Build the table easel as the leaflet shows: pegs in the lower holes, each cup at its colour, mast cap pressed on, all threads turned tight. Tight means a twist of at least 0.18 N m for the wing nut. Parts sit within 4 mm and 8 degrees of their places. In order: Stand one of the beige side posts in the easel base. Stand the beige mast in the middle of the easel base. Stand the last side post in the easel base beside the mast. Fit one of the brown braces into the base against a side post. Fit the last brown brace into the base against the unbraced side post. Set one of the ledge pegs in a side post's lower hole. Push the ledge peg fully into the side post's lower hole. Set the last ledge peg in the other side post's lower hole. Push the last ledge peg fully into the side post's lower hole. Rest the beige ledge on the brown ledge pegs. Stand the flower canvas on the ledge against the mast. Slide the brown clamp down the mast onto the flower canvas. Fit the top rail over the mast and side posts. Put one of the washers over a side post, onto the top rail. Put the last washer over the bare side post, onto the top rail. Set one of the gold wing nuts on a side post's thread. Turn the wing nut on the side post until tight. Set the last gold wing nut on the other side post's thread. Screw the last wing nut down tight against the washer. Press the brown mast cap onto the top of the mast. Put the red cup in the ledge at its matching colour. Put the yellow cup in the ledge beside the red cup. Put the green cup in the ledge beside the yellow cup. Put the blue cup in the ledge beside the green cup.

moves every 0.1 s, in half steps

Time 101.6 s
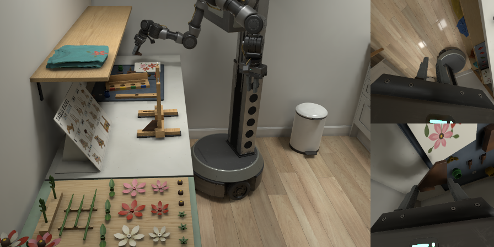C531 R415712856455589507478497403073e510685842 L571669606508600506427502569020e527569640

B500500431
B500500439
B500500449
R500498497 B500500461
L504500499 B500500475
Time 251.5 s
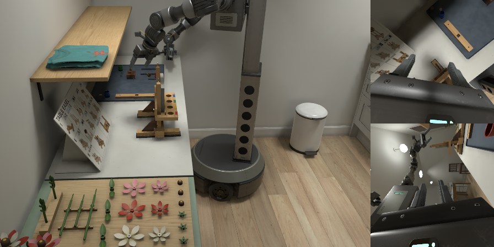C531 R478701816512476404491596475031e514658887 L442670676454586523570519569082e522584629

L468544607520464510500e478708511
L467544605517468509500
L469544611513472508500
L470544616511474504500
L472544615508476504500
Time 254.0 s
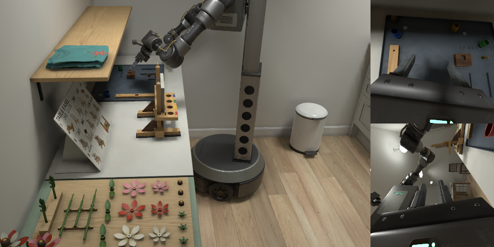C531 R478701816512476404491596475031e514658887 L420706768437577505512504599082e483662698

L476538601504484502500
L476538604504484502500
L477538603504486502500
L480536596503486500500
L483530581503488500500
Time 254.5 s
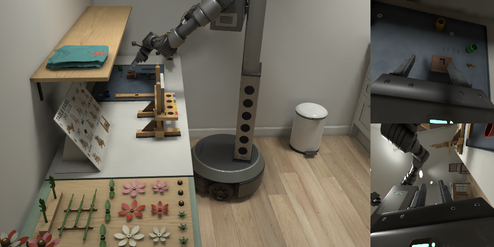C531 R478701816512476404491596475031e514658887 L414717794436577498498502600082e476657726

L488520554503492500500
L495510529503496500500
L498504511
hold
hold
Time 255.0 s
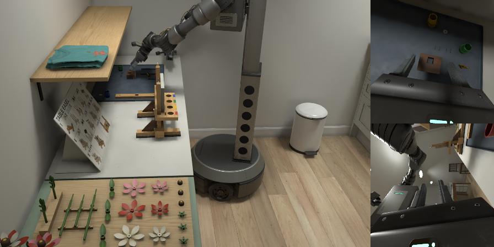C531 R478701816512476404491596475031e514658887 L412720802436577496494500600082e476655736

hold
L500504500
L499508498
L500516497
L500522497
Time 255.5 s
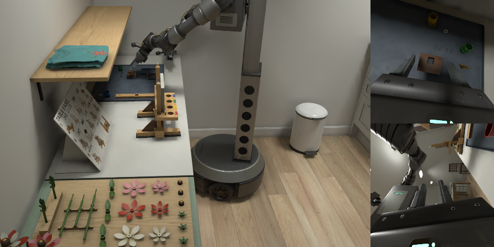C531 R478701816512476404491596475031e514658887 L412721801436577496494500600082e476655736

L502530499
L500536500
L500536500
L500534497
L500524497
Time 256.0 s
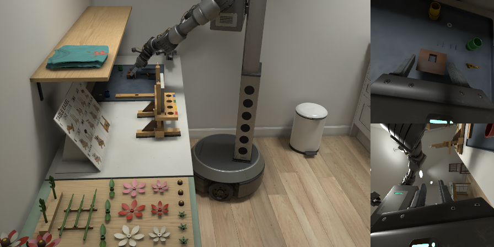C531 R478701816512476404491596475031e514658887 L412730801436577496494500600082e477656740

L502516499
L500506500
L500502500500500500477
hold
hold
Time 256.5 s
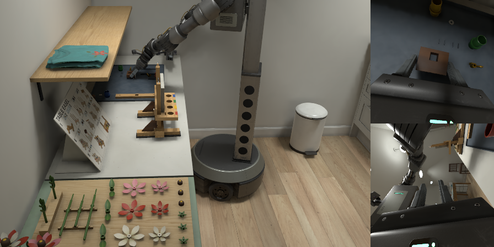C531 R478701816512476404491596475031e514658887 L412732801436577496494500600069e478657741

hold
hold
hold
R501480502503500500500 L500492500
R501464504504502502500 L501480502
R501470504 L502464503
